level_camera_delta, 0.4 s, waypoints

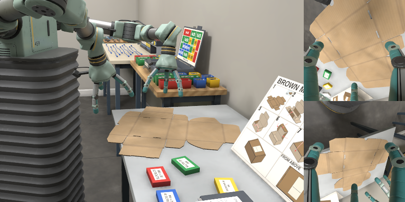R -150 316 1089, 18 92 35, 48 -39 78, 142, tips 0 -82 147, 71 41 147, -71 41 147. L 55 327 1220, -9 97 -21, 13 22 97, 142, tips 0 82 147, 71 -41 147, -71 -41 147. Base. Camera 478, 1 29 96, 100 -2 0

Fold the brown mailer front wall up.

R500500499 L514612491523502490500 B500500500
